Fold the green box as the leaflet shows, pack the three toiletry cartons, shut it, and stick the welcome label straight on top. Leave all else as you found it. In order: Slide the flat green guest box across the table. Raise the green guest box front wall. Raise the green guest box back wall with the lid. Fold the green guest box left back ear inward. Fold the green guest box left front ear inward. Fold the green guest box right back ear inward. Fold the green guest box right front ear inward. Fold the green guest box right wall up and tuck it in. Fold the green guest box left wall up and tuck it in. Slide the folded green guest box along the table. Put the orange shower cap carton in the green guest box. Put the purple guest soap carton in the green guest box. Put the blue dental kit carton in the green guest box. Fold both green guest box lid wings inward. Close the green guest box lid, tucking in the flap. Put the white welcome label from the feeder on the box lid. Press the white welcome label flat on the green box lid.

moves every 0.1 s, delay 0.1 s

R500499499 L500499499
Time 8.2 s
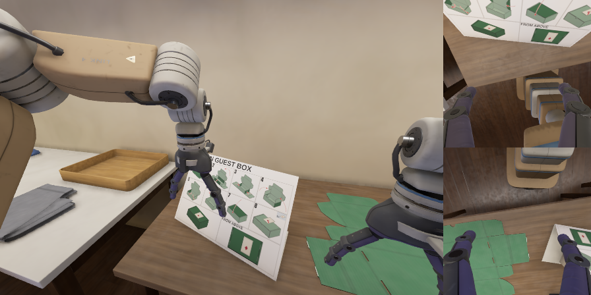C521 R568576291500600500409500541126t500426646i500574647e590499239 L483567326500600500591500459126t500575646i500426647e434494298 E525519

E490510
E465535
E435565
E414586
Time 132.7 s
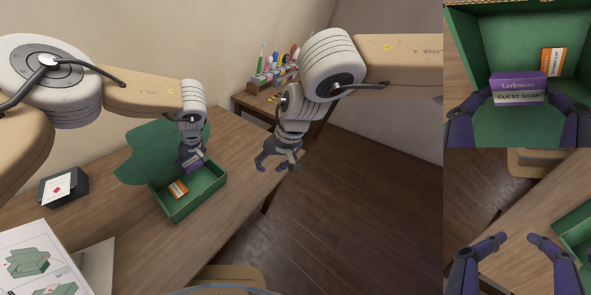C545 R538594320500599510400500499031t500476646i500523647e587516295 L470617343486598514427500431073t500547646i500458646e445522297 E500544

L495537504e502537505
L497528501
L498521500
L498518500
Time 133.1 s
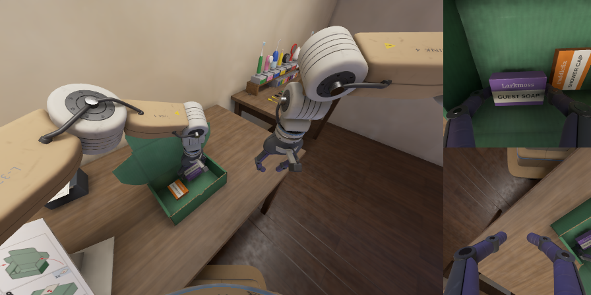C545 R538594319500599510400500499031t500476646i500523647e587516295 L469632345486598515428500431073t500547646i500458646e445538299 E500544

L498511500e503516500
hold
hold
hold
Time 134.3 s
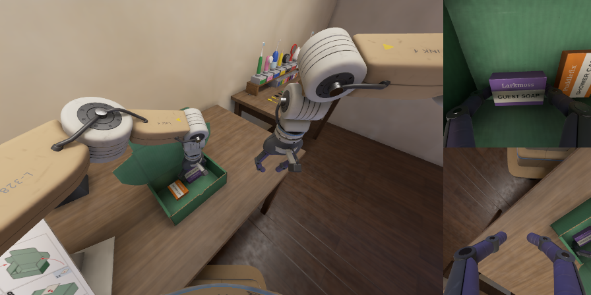C545 R538594319500599510400500499031t500476646i500523647e587516295 L468637345486598515428500431074t500547646i500457647e446543299 E500544

Lt500505500i500496500
Lt500505500i500496499
Lt500503500i500496500
Lt500499500i500496500
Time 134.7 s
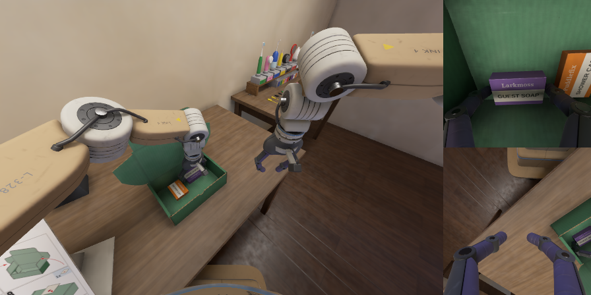C545 R538594319500599510400500499031t500476646i500523647e587516295 L468637345486598515428500431083t500552646i500453647e446543299 E500544

hold
Lt500499500
hold
L500493497
L500482497
L502466495
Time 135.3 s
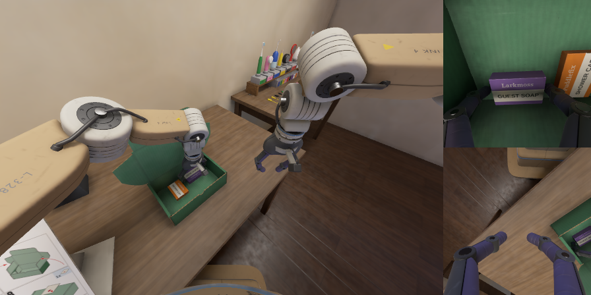C545 R538594319500599510400500499031t500476646i500523647e587516295 L468636345486598515428500431084t500551646i500450647e445542299 E500544

L503450492
L499443486500502500500e488459497
L488449476499504500500e476455495
L474463466498507500500e460456492
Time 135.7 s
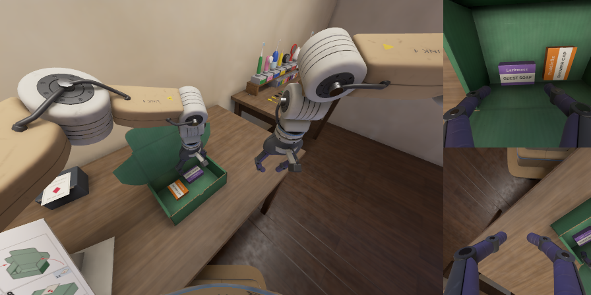C545 R538594319500599510400500499031t500476646i500523647e587516295 L469618343486598516427501432084t500551646i500450647e441529299 E500544

L461481459498509499500e448469491
L454493455498510499500e442483490
L453498455497511499500e443490487
L452499457497513499500
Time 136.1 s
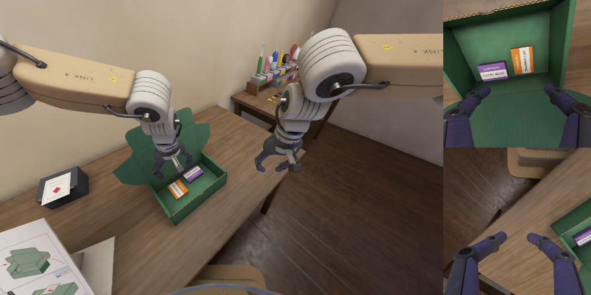C545 R538594320500599510400500499031t500476646i500523647e587516295 L456608327489598517419501441084t500551646i500450647e420515295 E500544

L449499459496515500500
L445499465495518500500
L443499473494522500500
L439500479493525500500
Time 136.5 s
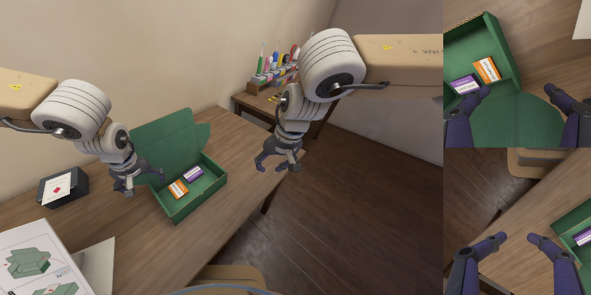C545 R538594320500599510400500499031t500476646i500523647e587516295 L435608311494599515408500460084t500551646i500450647e395514285 E500544

L438500485493526500500
L438500492494526501500
L437500497496526502500
L439500501497524502500
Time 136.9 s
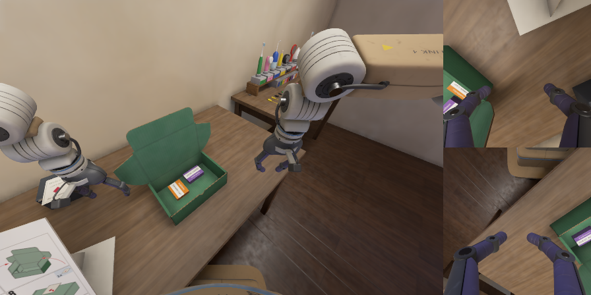C545 R538594320500599510400500499031t500476646i500523647e587516295 L410608305499600508400499496084t500551646i500450647e373520267 E500544

L437500503498524502500
L437501501498522503500
L438503498499519503500e492506484
L439505495499514502500
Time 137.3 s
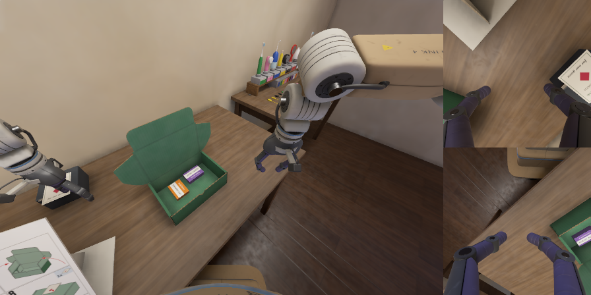C545 R538594320500599510400500499031t500476646i500523647e587517295 L383609305500600504405499530084t500551646i500450647e364527255 E500544

L438507491499510502500
L439509487499507502500
L439510485500505502500
L439510482500505502500
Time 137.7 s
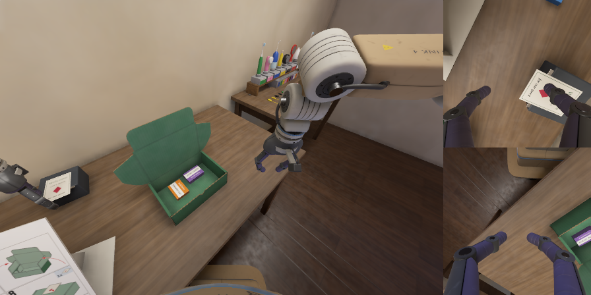C545 R538594320500599510400500499031t500476646i500523647e588516295 L358613302501600502411500546084t500551646i500450647e362531249 E500544

L443509478499506503500e500510505
L446508470497508504500e499512503
L453508462496511505500
L458507456496512505500
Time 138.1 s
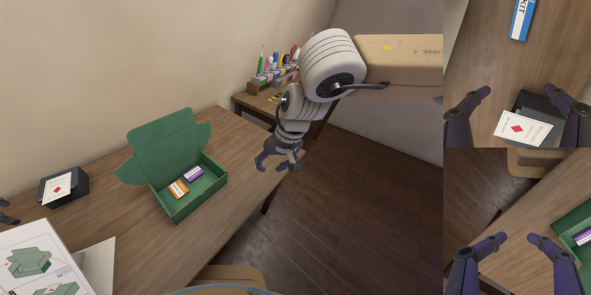C545 R539594320500599510400500499031t500476646i500523647e588516295 L334618292500600501416500554084t500551646i500450647e361535248 E500544

L460507451495513506500
L462507450495513506500
L463507451495513506500
L471504461496511506500
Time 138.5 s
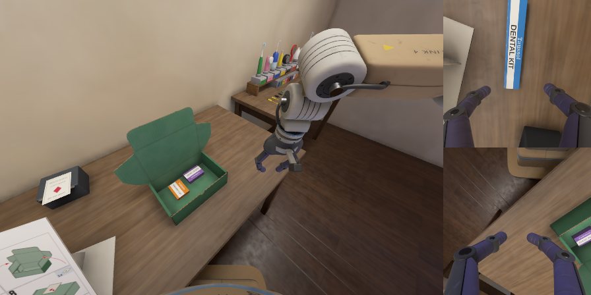C545 R539594320500599510400500499031t500476646i500523647e588517295 L317622273494600495427499568084t500551646i500450647e359539242 E500544

L486500480
L497498494
hold
hold
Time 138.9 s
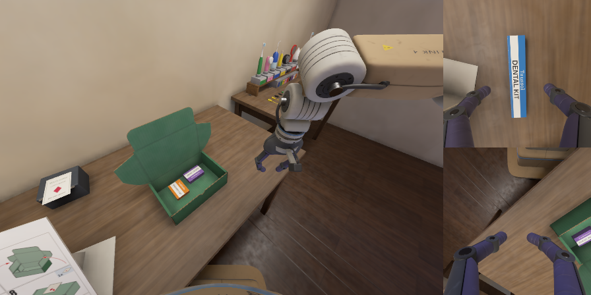C545 R539594320500599510400500499031t500476646i500523647e588517296 L309624263489599493434498575084t500551646i500450647e359542238 E500544

hold
hold
L503496499
L504496499
hold
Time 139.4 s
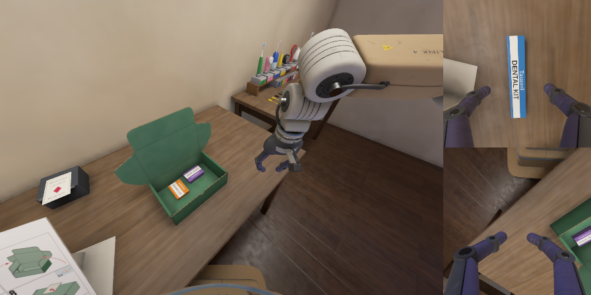C545 R539594320500599510400500499031t500476646i500523647e588517295 L309624263489599492434498575084t500551646i500450647e359542238 E500544

hold
hold
L501510499499500499500t500491500i500509500
L500521500t500488500i500512500
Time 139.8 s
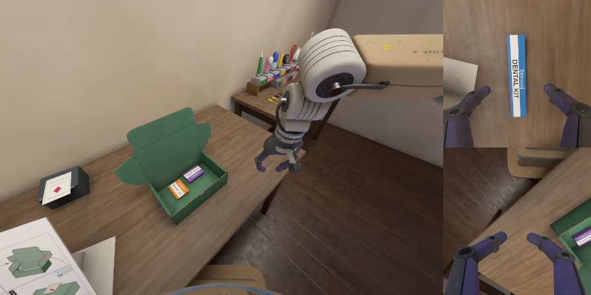C545 R539594320500599510400500499031t500476646i500523647e588517296 L310624263489599493434498575084t500551646i500450647e359542238 E500544

L500523500i500512500
L500519499500501500500t500494500i500510500
L500518499t500497500i500505500e502511511
L500516499t500496500i500504500
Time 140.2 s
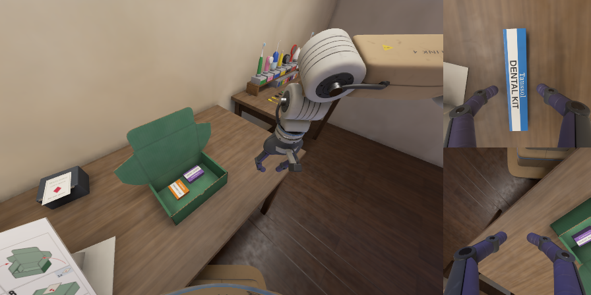C545 R539594320500599510400500499031t500476646i500523647e588517295 L309634263490599491435500576059t500539646i500463647e360543243 E500544

L501510498t500498499i500504499
Lt500494499i500509498
Lt500498500i500503500
Li500498501
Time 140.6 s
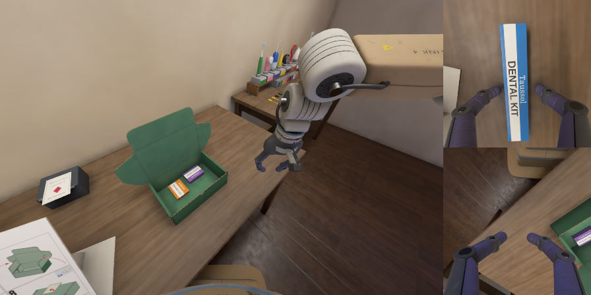C545 R539594320500599510400500499031t500476646i500523647e588517295 L309638264490599491435500576048t500534646i500469646e360546245 E500544

Lt500496500i500503501
Lt500495500
Lt500495500i500504500
Lt500495500i500505500
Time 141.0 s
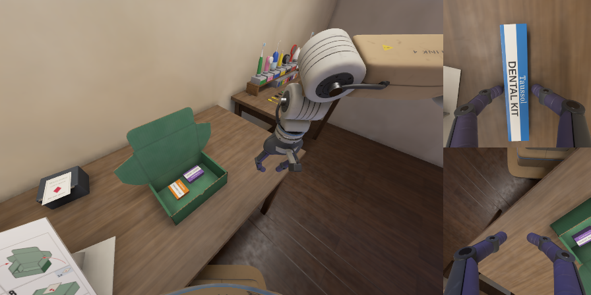C545 R539594320500599510400500499031t500476646i500523647e588517295 L309638263490599491435500576043t500530646i500471646e360546245 E500544

Lt500495500i500505500
Lt500495500
Lt500495500i500505500
Lt500500501i500501500
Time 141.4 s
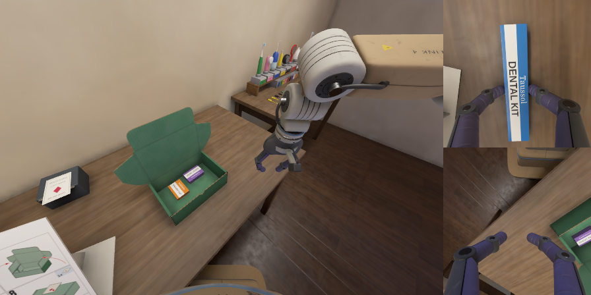C545 R538594320500599510400500499031t500476646i500523647e588517296 L309638263490599491435500576034t500524646i500474647e360546245 E500544

Lt500498499i500505499
Lt500495498i500510497
Lt500492497i500514496
hold
L502497499t500492498
L502490499
L502481499
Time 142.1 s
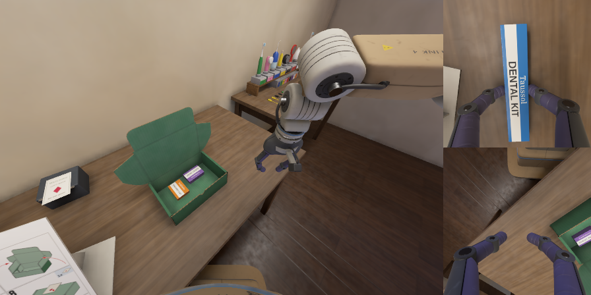C545 R539594320500599510400500499031t500476646i500523647e588517295 L309638263489599491435500576031t500524646i500476646e360546245 E500544

L503470500
L505465501
L505474500
hold
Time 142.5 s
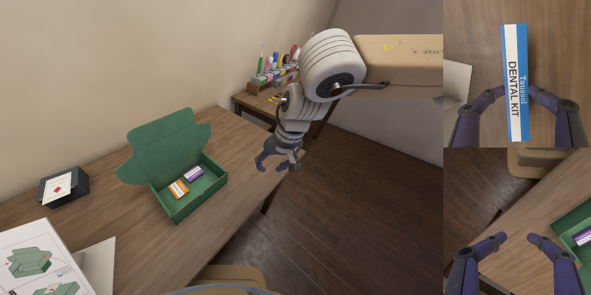C545 R539594320500599510400500499031t500476646i500523647e588517295 L309626264489599492435499576031t500523646i500476646e359543242 E500544

hold
L502498499
L504496502500499499500
L516490518503492497500
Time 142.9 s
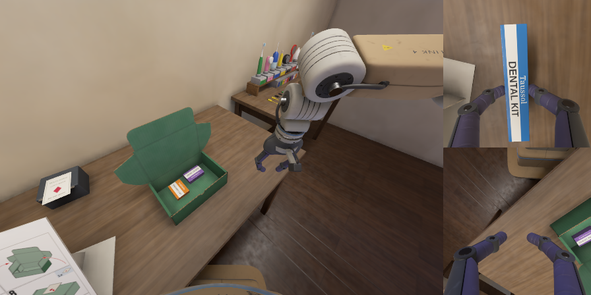C545 R539594320500599510400500499031t500476646i500523647e588517295 L310626264490599491435500576031t500523646i500476646e359542242 E500544

L529483536505486495500
L536480544506483494500
L539480546507483494500
L543482541506485495500
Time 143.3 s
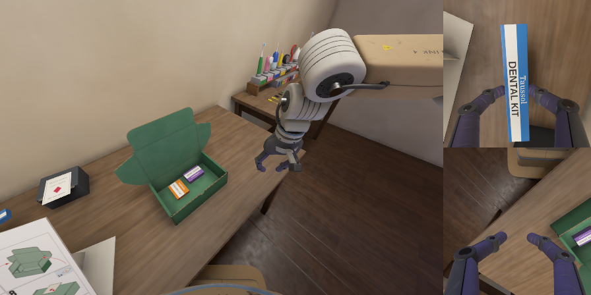C545 R539594320500599510400500499031t500476646i500523647e588517295 L321620280497600497421500561031t500523646i500476646e360539247 E500544

L548483537504488496500
L553486531501492498500
L556489526499496500500
L558490523498498500500
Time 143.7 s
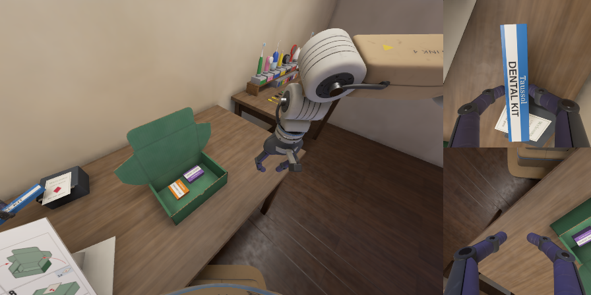C545 R539594320500599510400500499031t500476646i500523647e588517295 L341614295501600501413500549031t500523646i500476646e361535247 E500544

L560490523497498500500
L560491522497499500500e514482529
L560491519496501501500e518483534
L562491510493506503500e522482536
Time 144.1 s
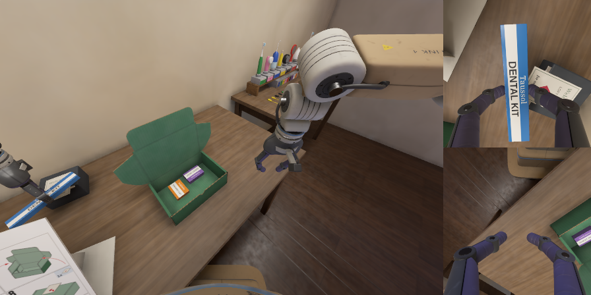C545 R539594320500599510400500499031t500476646i500523647e588516295 L365610305499600497412500547031t500523646i500476646e364529255 E500544

L563492498489511505500e529480540
L563493487486517508500e538475543
L561493478485521510500e548470543
L560492474486521511500e559467541
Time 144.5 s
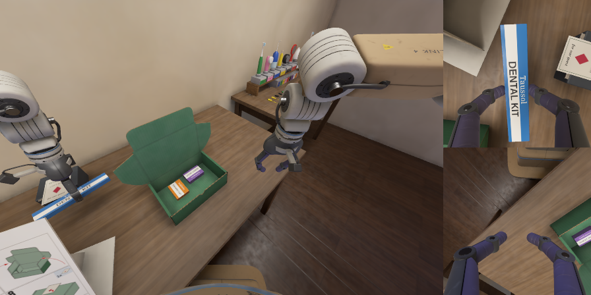C545 R538594320500599510400500499031t500476646i500523647e587516295 L390608304486597482422500562031t500523646i500476646e376520271 E500544

L560491474488519511500e566471537
L561489477493513507500e559479527
L562487482498507502500e545485516
L560486491503501497500e533490509
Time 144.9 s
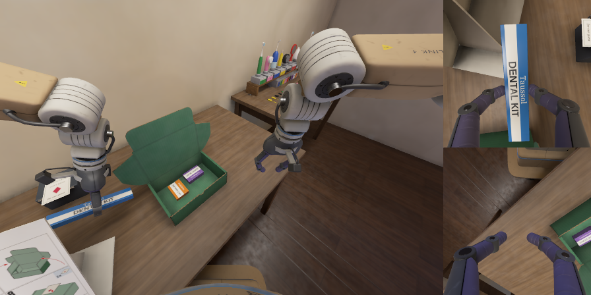C545 R538594320500599510400500499031t500476646i500523647e587516295 L414604294468591475438499579031t500523646i500476646e399508285 E500544

L559488500505497494500e527494507
L557496512505496492500e526500509
L555504523504496491500e528507512
L551510532503497490500
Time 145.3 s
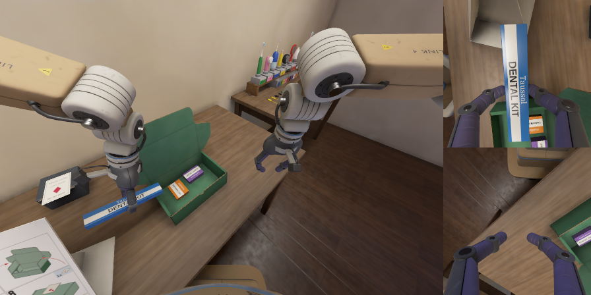C545 R538594320500599510400500499031t500476646i500523647e587516295 L438601297475595481436498576031t500523646i500476646e413505289 E500544

L548513537503498490500
L547515539504498490500
L547516539504498491500
L546515538504498491500
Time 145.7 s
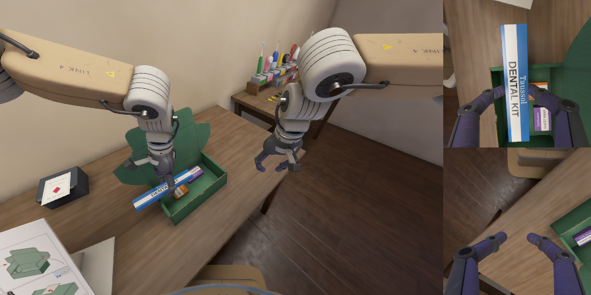C545 R538594320500599510400500499031t500476646i500523647e587516295 L458606312488598484433504574031t500523646i500476646e425511294 E500544

L543514536504498491500
L526509523
L510503509502500497500
hold
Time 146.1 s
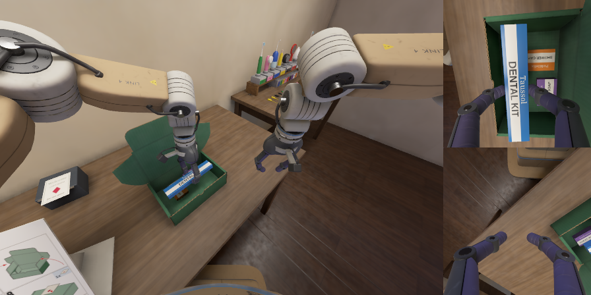C545 R538594319500599510400500499031t500476646i500523647e586516295 L472612324496599487431507572031t500523646i500476646e438519297 E500544

hold
hold
L500499500501500500500
L501513499499500499500
